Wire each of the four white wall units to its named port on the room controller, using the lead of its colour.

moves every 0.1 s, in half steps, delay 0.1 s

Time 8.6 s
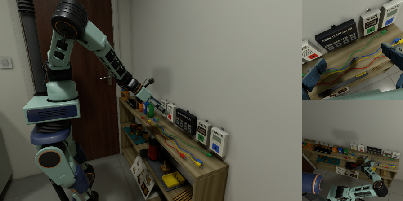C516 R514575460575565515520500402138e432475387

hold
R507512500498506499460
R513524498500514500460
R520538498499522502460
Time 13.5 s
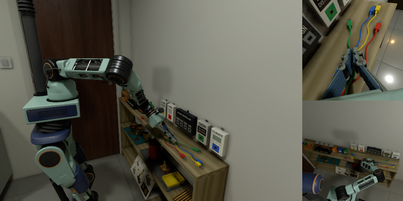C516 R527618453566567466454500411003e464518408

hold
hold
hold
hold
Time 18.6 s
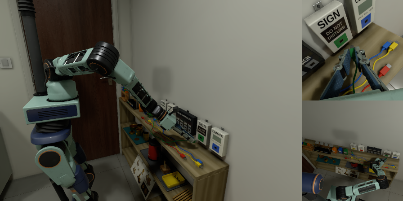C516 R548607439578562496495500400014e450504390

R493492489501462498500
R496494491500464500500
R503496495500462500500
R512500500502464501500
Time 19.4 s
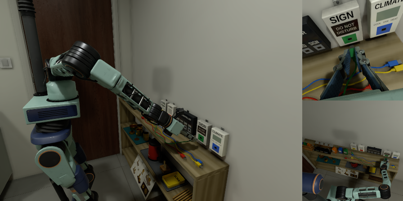C516 R550606438572561532541500409014e441507380

hold
hold
R509500505
R516498508
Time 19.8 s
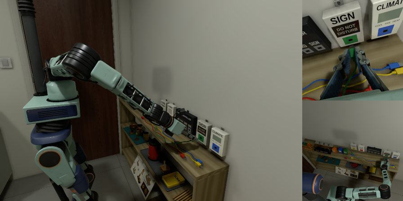C516 R550606438572561533541500409014e441507381

R523498509
R521498508
R521498508
R520500510
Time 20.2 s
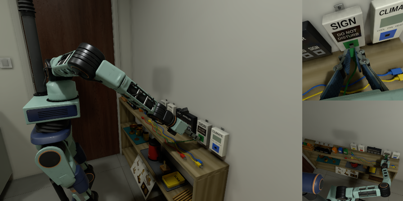C516 R555605440572561533541500409014e445507384

R521498508501500498500
R521500508
R516500508
R516500508
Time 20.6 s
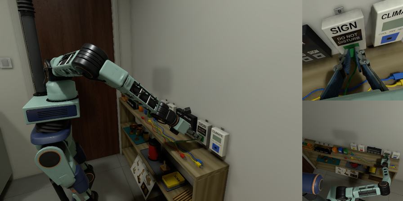C516 R557605441571562533542501409014e446507385

hold
hold
R518500509
R521500511
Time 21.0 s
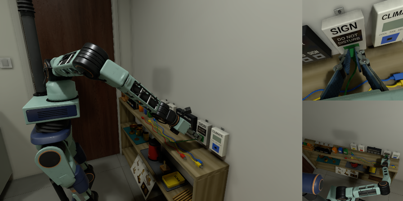C516 R557605441571562533541501409014e447507386

R524500510
R526500511
hold
R521500511
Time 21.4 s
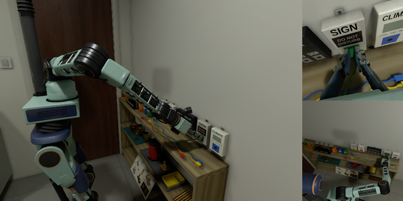C516 R558605441571562533542501409014e448507387

R515500507
R507500504
R502500501
R499500502
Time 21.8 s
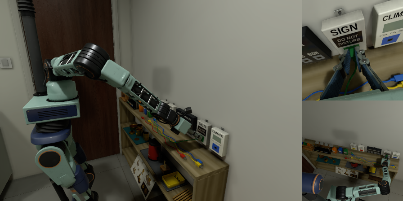C516 R558605441572561533541500409014e447508385

R497500501
hold
hold
R500498500500498500510
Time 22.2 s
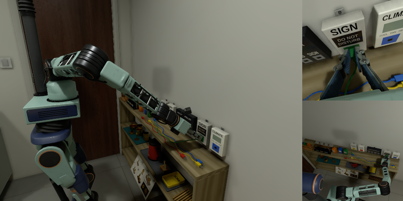C516 R558605441572561533541500409014e446508385

R500498500500500500500
R495490497500508500500
R487482494500516500500
R479476492499526502500
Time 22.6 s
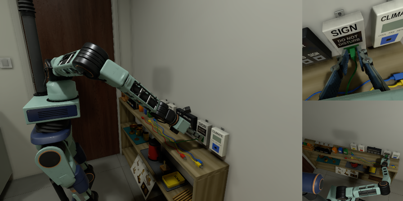C516 R556603441574561529536500407024e446505385

R471474489499534502500
R468480492499536502500
R467488496499536502500e514466530
R468494499499536502500e519476533
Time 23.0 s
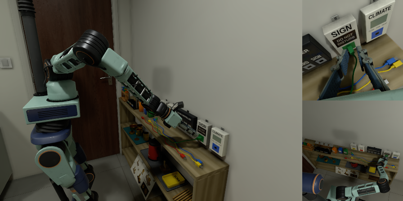C516 R549599439578562508510500401024e447495390

R467498501500538500500e522486533
R464502501500538500500e525496532
R463504503499538502500
R465504504501538503500
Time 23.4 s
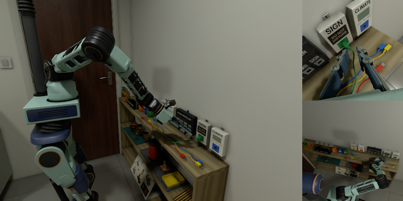C516 R541599439577562486482500402024e452494397

R464506506501538503500
R464506506499536502500
R466506505499536502500
R466506505500538500500
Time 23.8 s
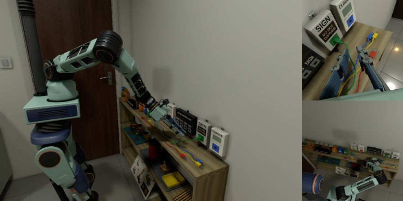C516 R533600440569563466456500410024e458496404

R466508502500538500503
R467512503501536503500
R471514501501536503500
R480524497500536500500
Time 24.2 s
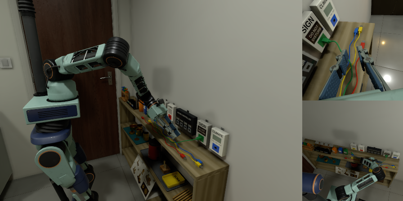C516 R526602440556564448432500426027e464502412

R489532495500534500500
R496530495500526500500
R500524496500516500500
hold
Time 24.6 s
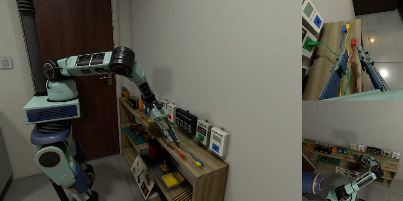C516 R525609439545565438419500441027e467510418

R501504498
R500500500500500500500
hold
R501502498
R506504490500506500500
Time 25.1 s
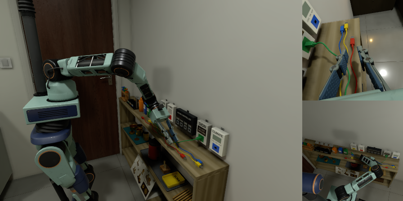C516 R525609439544565438418500442027e468511418

R515508479500512500500
R531516465500518500500e503528502
R538522453500524500500e503538502
R532528456502520501500
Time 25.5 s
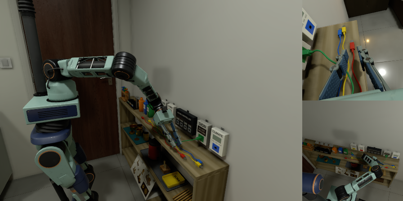C516 R531613431535565432411500454027e468516419

R523530467500510500500
R514526478
R507522488501500498500
R503512495501500498500
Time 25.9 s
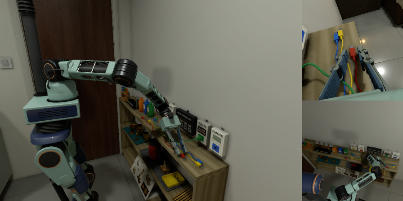C516 R534619426531565431409500459027e469521419

R502506497
hold
hold
R500500500500500500472
